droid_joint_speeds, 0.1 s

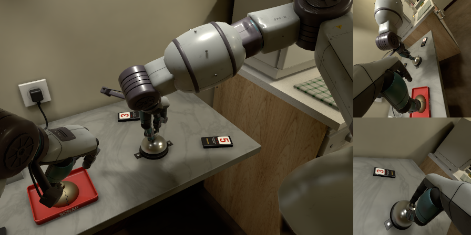R joints -22 136 51 110 78 -93 135, 741 -311 76, 2 1 -100, 26 -96 0, 9, tips 21 36 153, 24 76 155, 9 55 79. L joints 106 38 -49 119 78 -79 -13, 671 7 187, 32 -1 -95, -15 99 -6, 38, tips 22 -18 153, 22 -99 155, 8 -54 93. Torso joints 288. Camera 244 200 640, 51 -64 -58, -77 -64 2

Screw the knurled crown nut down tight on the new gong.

[-0.15, 0.33, 0.01, -0.68, 1.05, -0.47, 1.36, 1.00, 0.000, 0.000, 0.000, 0.000, 0.000, 0.000, 0.000, 0.000, 0.000, 0.01, 0.01, 0.01, 0.00, 0.01, 0.00, 0.00, 0.68, 0.000, 0.000, 0.000, 0.000, 0.000, 0.000, 0.000, 0.000, 0.000, -0.005]
